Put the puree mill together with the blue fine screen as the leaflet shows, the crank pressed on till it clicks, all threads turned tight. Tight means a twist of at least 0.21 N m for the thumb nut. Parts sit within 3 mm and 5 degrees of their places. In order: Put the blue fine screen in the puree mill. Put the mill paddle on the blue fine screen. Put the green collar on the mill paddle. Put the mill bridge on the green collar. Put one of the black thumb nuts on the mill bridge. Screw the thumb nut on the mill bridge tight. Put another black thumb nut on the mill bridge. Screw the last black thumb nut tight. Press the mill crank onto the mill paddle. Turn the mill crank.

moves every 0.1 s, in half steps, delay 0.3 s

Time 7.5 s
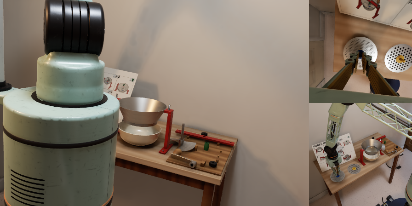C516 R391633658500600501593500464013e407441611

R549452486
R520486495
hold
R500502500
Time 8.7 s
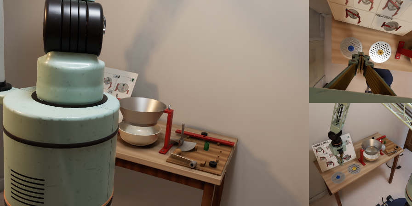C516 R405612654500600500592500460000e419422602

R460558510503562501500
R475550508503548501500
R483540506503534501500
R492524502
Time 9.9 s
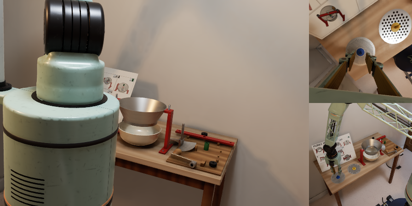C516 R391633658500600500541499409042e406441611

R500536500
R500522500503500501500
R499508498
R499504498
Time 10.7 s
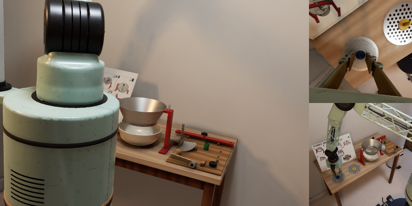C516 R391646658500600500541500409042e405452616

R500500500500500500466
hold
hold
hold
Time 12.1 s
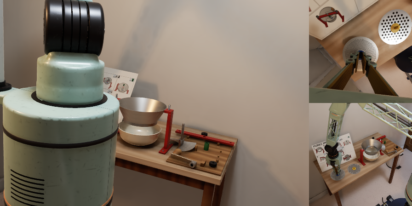C516 R393631657500600501541501409011e407441611

R587418474
R593426471
R598432469
R603440469
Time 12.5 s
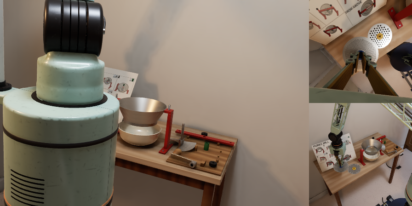C516 R407610653499600502541502409011e418422602

R604444468
R606450467
R608456466
R611460467
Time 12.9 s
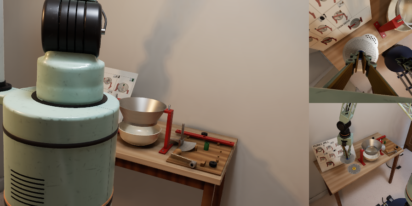C516 R427596647499600501541502409011e434408594

R612464466
R613470464
R615476463
R616482465
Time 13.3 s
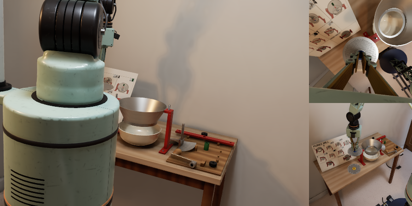C516 R449587640499600501541502409011e449399586

R618490464
R618502464
R613514464
R600532468
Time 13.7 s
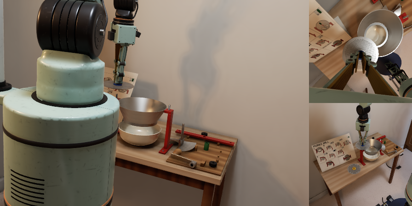C516 R473582632498600501541502409011e465393579

R581548475
R550552485
R523544493
R506524499
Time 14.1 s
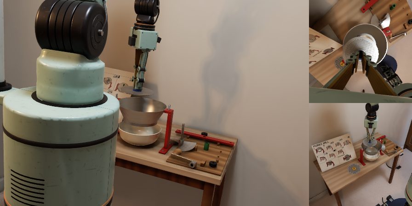C516 R495587625498600501541501409011e481394577

R502510499
hold
hold
R500510500
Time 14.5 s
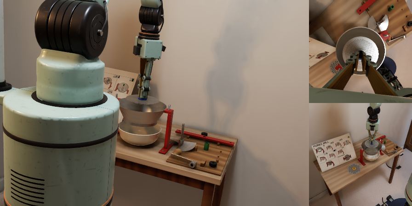C516 R500594624500600500541500409011e487400582

R500522500
R501540502
R500554500
R500564500
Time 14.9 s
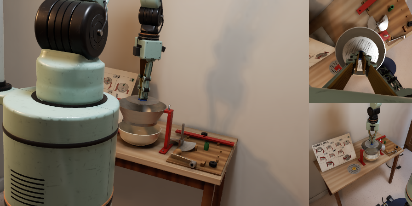C516 R500595624500600500541500409011e486401583

R500566500
R500560500
R500552500
R500538500
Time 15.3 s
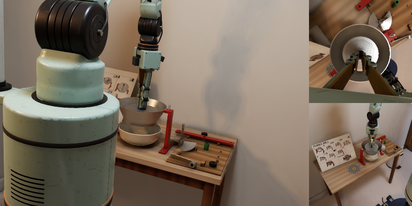C516 R500607624500600499541499409011e489409590

R500524500
R499512498
hold
hold
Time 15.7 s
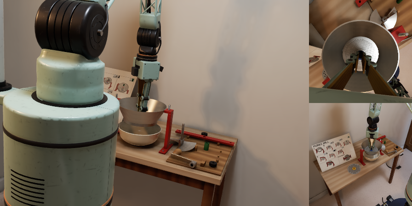C516 R500617624500600500541500409011e491418597

R500502500500500500531
hold
hold
hold
hold
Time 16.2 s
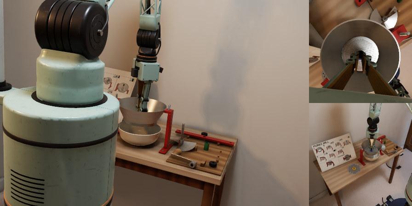C516 R500618624500600500541500409011e491419598

hold
R501496502
R501470502
R504438500
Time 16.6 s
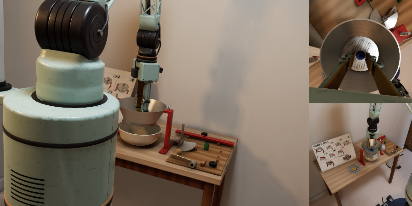C516 R500618624500600500541500409042e491419598

R522414496
R547408496
R570416493
R587428492
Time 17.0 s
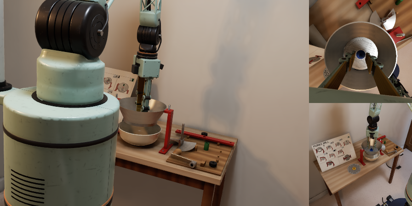C516 R500612624500600500541500409042e490414594

R600444492
R607460491
R611480491
R611504491
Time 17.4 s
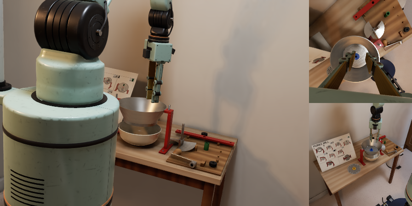C516 R513594623500600501541501409042e495401580

R600540492
R583568494
R555588494
R531586494
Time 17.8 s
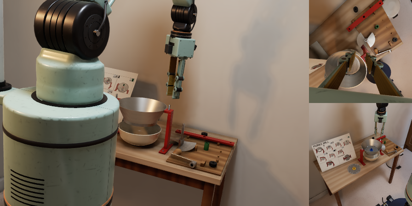C516 R535589621499600500541501409042e509401573

R513570498
R504550500
R500526500
R499510498
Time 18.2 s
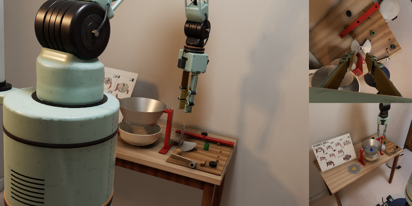C516 R548605620498600500541500409042e522413579

hold
hold
R501526502
R501552502
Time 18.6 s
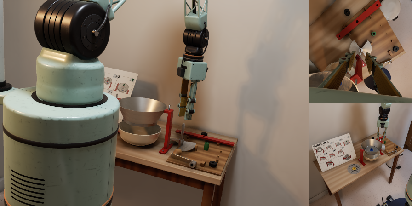C516 R549611620500600500541500409042e523418582

R501568502
R500564500
R499546498
R500528500
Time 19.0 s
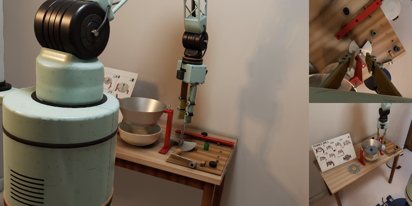C516 R549617620500600500541500409042e525422585

R499510498
hold
hold
R500498500500500500460
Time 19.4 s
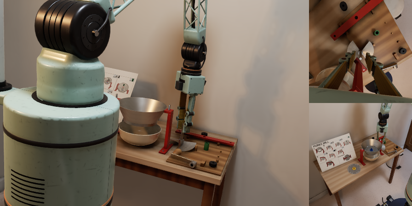C516 R549627620500600500541500409042e528430589

R500500500500500500460
R500500500500500500460
R500500500500500500461
hold
